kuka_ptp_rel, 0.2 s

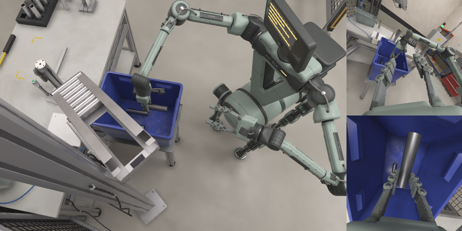R joints 113 36 -121 73 -67 78 -105, 657 -249 844, 2 1 -100, 70 71 2, 29. L joints 68 63 -46 129 -83 37 47, 502 38 1085, 44 -87 -21, -55 -45 71, 52. Torso joints 282. Camera 818 284 2049, -18 -32 -93, -82 56 -3

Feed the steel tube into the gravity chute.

R: PTP_REL {A1 2.68, A2 2.04, A3 2.85, A4 -0.79, A5 2.74, A6 2.22, A7 -2.40}
R: GRIP(0.0)
L: PTP_REL {A1 4.92, A2 -5.96, A3 -3.76, A4 -0.98, A5 -12.32, A6 3.71, A7 11.25}
SET_torso({t1 1.8})
